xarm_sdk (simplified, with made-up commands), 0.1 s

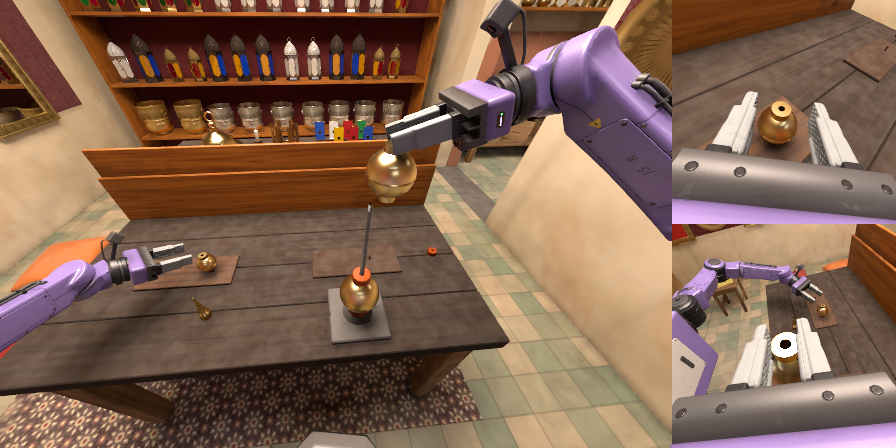R 457 -60 505, -8 94 -34, 100 9 0, 27. L 540 482 121, 72 -61 -34, -65 -76 0, 53. Base. Head 4 41. Camera 134 6 622, 75 5 -66, 7 -100 0
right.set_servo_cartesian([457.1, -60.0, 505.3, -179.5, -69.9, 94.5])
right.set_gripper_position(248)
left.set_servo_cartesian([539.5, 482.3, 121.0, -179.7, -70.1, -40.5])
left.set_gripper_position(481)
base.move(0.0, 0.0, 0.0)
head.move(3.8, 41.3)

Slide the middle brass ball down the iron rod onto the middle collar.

right.set_servo_cartesian([453.6, -36.1, 503.1, -179.6, -70.0, 94.4])
right.set_gripper_position(2)
left.set_servo_cartesian([539.4, 482.1, 121.2, -179.7, -70.1, -40.6])
head.move(3.7, 41.3)
